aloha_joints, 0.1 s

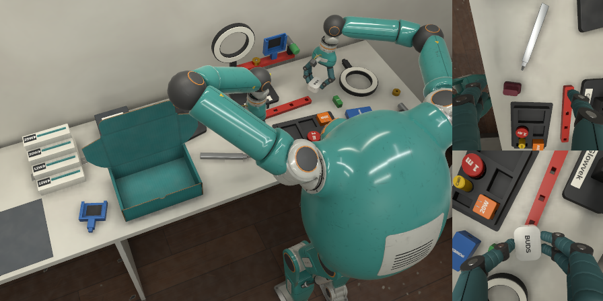R joints 87 54 -68 93 96 -84 31, 488 -127 94, -9 15 -98, 90 44 -1, 37, tips 0 -27 145, 12 27 146, -12 27 146. L joints 132 73 -120 134 -78 59 69, 343 197 136, 1 0 -100, 99 -11 1, 126, tips 0 75 145, 12 -74 147, -12 -74 146. Torso joints 463. Base. Camera -480 643 1307, 54 -23 -81, -39 -92 0
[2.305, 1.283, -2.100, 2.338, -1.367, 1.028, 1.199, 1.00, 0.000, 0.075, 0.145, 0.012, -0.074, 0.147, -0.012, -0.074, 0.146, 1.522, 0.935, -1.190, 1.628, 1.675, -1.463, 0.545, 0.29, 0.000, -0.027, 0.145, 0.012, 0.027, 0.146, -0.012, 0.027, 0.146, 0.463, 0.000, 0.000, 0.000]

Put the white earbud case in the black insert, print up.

[2.306, 1.282, -2.100, 2.339, -1.367, 1.029, 1.200, 1.00, 0.000, 0.075, 0.146, 0.012, -0.074, 0.147, -0.012, -0.073, 0.147, 1.511, 0.953, -1.188, 1.832, 1.632, -1.423, 0.877, 0.18, 0.000, -0.011, 0.140, 0.012, 0.014, 0.143, -0.012, 0.015, 0.143, 0.462, 0.000, 0.000, 0.000]
